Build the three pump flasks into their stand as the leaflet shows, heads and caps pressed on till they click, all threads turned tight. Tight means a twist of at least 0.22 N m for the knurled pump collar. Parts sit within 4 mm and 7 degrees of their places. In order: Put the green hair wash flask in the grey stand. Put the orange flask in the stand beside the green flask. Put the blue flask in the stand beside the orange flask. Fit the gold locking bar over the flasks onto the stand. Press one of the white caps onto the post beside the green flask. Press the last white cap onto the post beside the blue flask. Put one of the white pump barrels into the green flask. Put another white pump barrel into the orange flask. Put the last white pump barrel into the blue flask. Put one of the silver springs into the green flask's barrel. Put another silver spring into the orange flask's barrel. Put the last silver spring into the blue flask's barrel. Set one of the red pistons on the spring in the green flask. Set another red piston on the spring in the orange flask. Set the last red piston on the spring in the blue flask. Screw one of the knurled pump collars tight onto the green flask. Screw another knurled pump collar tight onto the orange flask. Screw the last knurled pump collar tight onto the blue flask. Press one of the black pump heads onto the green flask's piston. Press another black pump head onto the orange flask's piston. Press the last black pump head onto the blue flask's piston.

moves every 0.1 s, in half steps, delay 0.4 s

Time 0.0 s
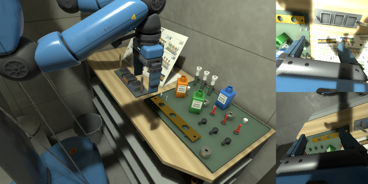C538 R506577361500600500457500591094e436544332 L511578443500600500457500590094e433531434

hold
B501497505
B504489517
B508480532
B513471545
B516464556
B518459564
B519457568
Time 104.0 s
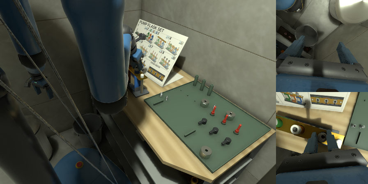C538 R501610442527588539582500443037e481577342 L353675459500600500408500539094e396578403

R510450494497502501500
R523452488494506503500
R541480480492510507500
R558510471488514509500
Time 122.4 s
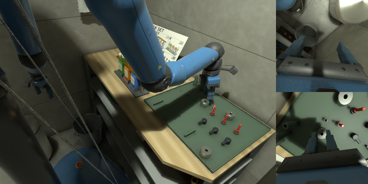C538 R591629405519598499495500400026e516566357 L353675459500600500408500539094e396578403

hold
hold
R499510502
R499522502
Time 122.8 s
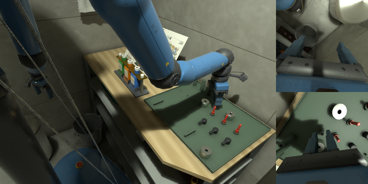C538 R596631402520598498492500400026e520565357 L353675459500600500408500539094e396578403

R499526502
R500524500
R500516500
R500508500
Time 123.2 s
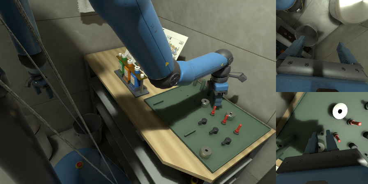C538 R595634403520598498492500400026e520564357 L353675459500600500408500539094e396578403

R500504500
hold
hold
R500498500500500500483
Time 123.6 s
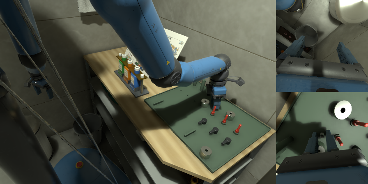C538 R595637403520598498492500400026e520564358 L353675459500600500408500539094e396578403

hold
R500500500
hold
hold
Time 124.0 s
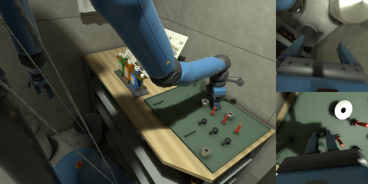C538 R595638403520598498492500400026e520564358 L353675459500600500408500539094e396578403

hold
R500500500500500500497
hold
R500500500500500500497
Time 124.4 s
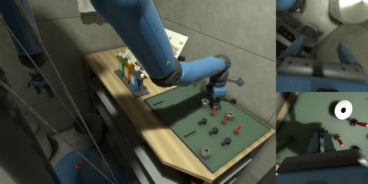C538 R596638403520598498492500400011e520564358 L353675459500600500408500539094e396578403

R500498500500500500497
hold
R498496499
R496476500
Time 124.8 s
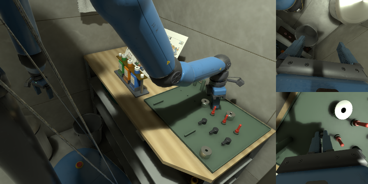C538 R596638403520598498492500400011e520564358 L353675459500600500408500539094e396578403

R486452504500496500500
R458436517500490500500
R426432529500484500500
R403440537500478500500
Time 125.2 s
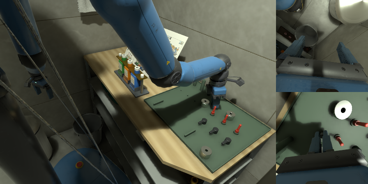C538 R595636403520598498492500400011e520564357 L353675459500600500408500539094e396578403

R392454540499474502500
R388462542499474502500
R388466544499474502500
R385470545501474503500
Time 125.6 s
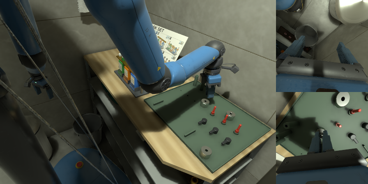C538 R581621408521598501504500400011e509570355 L353675459500600500408500539094e396578403

R385470545501474503500
R385468545500472500500
R385468545500472500500
R384470542499474502500
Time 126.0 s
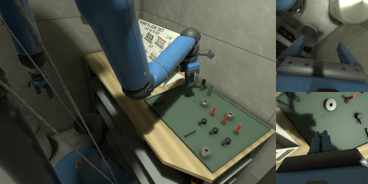C538 R556613418520598505523500403011e498573352 L353675459500600500408500539094e396578403

R386470543499474502500
R388468544501474503500
R393470543501476503500
R411478535499480502500
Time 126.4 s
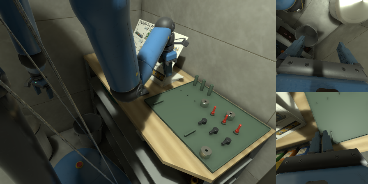C538 R531606427519598508543500409011e491574352 L353675459500600500408500539094e396578403

R430488527500484500500
R443498520502486501500
R451504518501488503500
R471504511499492502500
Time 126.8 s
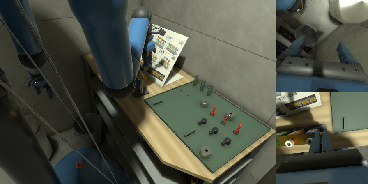C538 R508600436517598511558500418011e486574357 L353675459500600500408500539094e396578403

hold
hold
hold
R507508504
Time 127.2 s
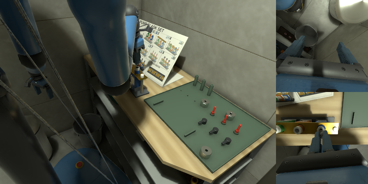C538 R498600440515598513565500424011e483573358 L353675459500600500408500539094e396578403

R513514510
R509516508
R504514505
R502512501
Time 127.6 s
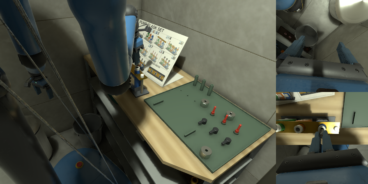C538 R499601440515598513565500424011e483573359 L353675459500600500408500539094e396578403

R500510500
R501514498
R501516498
R500510500
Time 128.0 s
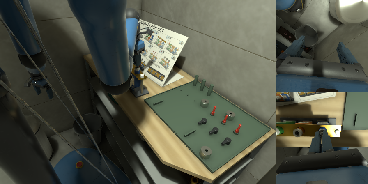C538 R500604441515598513565500424011e484573359 L353675459500600500408500539094e396578403

hold
hold
hold
hold
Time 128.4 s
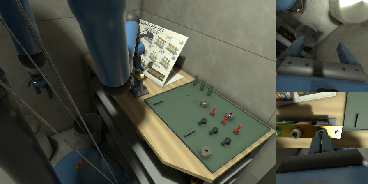C538 R500607441515598513565500424011e484573358 L353675459500600500408500539094e396578403

R500500500500500500511
hold
hold
hold
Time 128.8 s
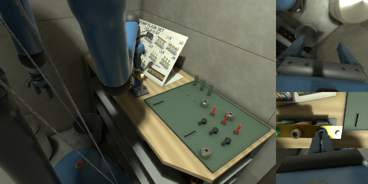C538 R500607441515598513565500424011e484573358 L353675459500600500408500539094e396578403

R501496498
R501476498
R507458495500502500500
R528458484500506500500
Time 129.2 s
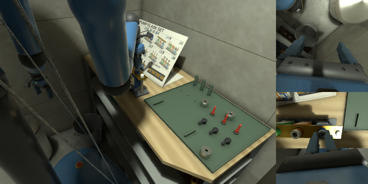C538 R500607441515598513565500424022e484573358 L353675459500600500408500539094e396578403

R553470472500508500503
R577490458500512500500
R595508446500516500500
R602522443500518500500
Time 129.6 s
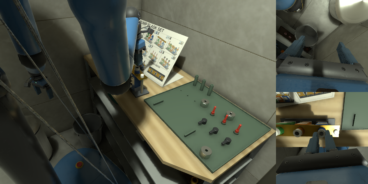C538 R503600440515598513563500422022e485573359 L353675459500600500408500539094e396578403

R601530444500518500500
R600532446498516499500
R600532446499516497500
R601534444499518497500
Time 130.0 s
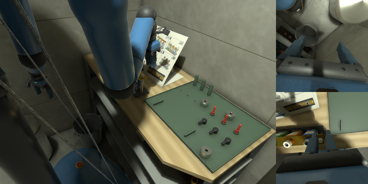C538 R523601429516598511554501416025e489575353 L353675459500600500408500539094e396578403

R601534444500518500500
R602532445500516500500
R602532445499516497500
R601534444499516497500
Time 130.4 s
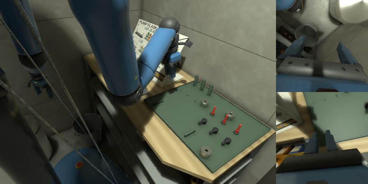C538 R545608417518598509543500410025e493575348 L353675459500600500408500539094e396578403

R600532446501516498500
R597530447501518498500
R592530451498516499500
R573524461498512499500
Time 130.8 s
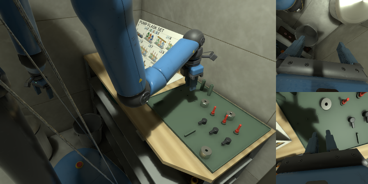C538 R567616404518598506531500405025e500574347 L353675459500600500408500539094e396578403

R553516472501508498500
R527506485501504498500
R506500497
hold
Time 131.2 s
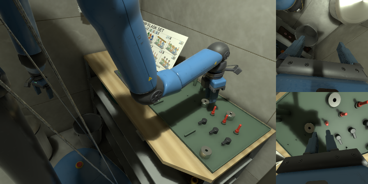C538 R587622394519598504520500402025e509572348 L353675459500600500408500539094e396578403

hold
R502516501
R502532501
R502536501
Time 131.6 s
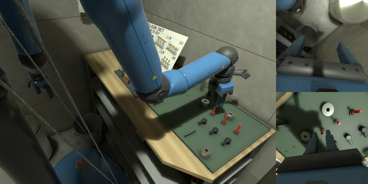C538 R590623392519598504518501402025e511571348 L353675459500600500408500539094e396578403

R499534502
R497522501
R498510499
hold
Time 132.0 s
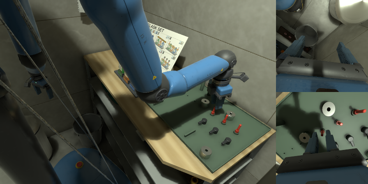C538 R590629392519598504518500402025e511571348 L353675459500600500408500539094e396578403

hold
R500500500500500500482
hold
hold
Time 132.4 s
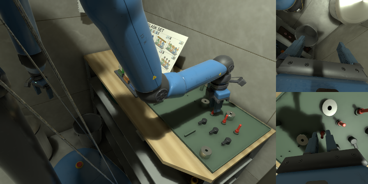C538 R590632392519598504518500402025e511571348 L353675459500600500408500539094e396578403

hold
hold
hold
R500500500500500500497
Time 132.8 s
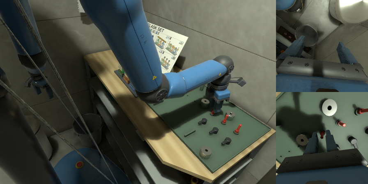C538 R590632392519598504518500402025e511571348 L353675459500600500408500539094e396578403

hold
hold
hold
R500476500
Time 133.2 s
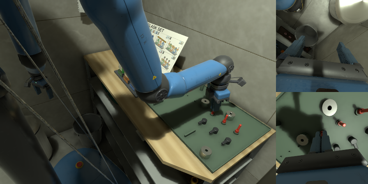C538 R590632392519598504518500402007e511571348 L353675459500600500408500539094e396578403

R496452502
R483444513
R467448525
R444458542
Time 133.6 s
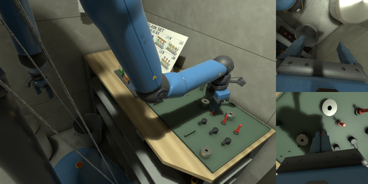C538 R590630392520598504518500402007e511571348 L353675459500600500408500539094e396578403

R425468556
R414472566
R409472570
R408472569
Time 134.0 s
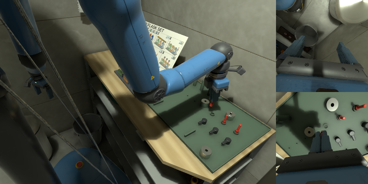C538 R583619398520598504518501402007e507572349 L353675459500600500408500539094e396578403

R407472571
R408472572
R408472572
R408472572
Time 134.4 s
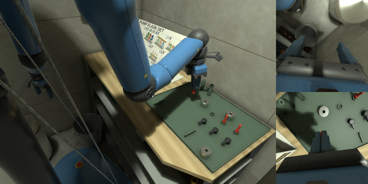C538 R563613413520598504518500402007e500573352 L353675459500600500408500539094e396578403

R407474571
R407474571
R409472570
R409470570
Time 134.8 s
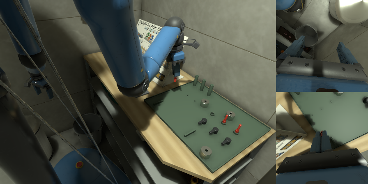C538 R542606429520598504518500402007e496572358 L353675459500600500408500539094e396578403

R407472571
R408474572
R408474572
R407478571
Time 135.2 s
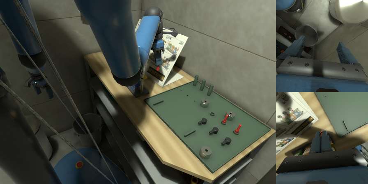C538 R522600444520598504518500402007e491568369 L353675459500600500408500539094e396578403

R407484571
R408492569
R414498566
R432504551
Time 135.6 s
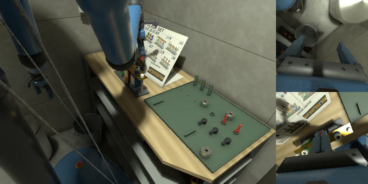C538 R501595460520598504518500402007e484561382 L353675459500600500408500539094e396578403

R452506535
R478506518
R495502504
hold
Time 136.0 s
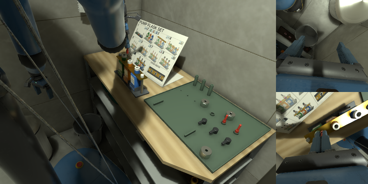C538 R482595474520598503518500402007e476551394 L353675459500600500408500539094e396578403

hold
hold
hold
R505508503
